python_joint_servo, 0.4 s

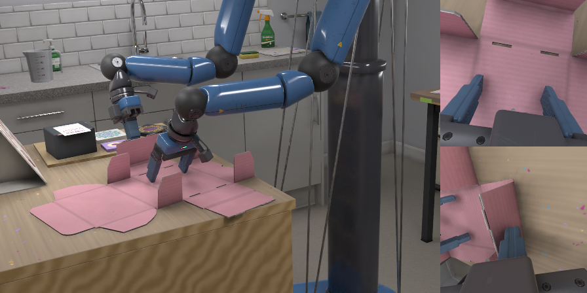R joints 15 12 88 27 -103 -10, 507 -233 58, 5 44 -90, 2 -90 -44, 0. L joints -21 18 71 30 -78 -72, 515 -71 20, 1 -53 -85, -100 -1 0, 86. Torso joints 779. Base. Camera 1251 1111 484, -58 -76 -28, -78 62 -5
right.servo_j([0.270, 0.218, 1.533, 0.463, -1.804, -0.183])
right.gripper.move(0.000)
left.servo_j([-0.368, 0.317, 1.239, 0.532, -1.357, -1.252])
left.gripper.move(0.086)
torso.move(0.779)
base.move(0.000, 0.000, 0.000)

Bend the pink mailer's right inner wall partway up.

right.servo_j([0.170, 0.189, 1.495, 0.214, -1.668, -0.165])
left.servo_j([-0.368, 0.314, 1.229, 0.530, -1.342, -1.253])
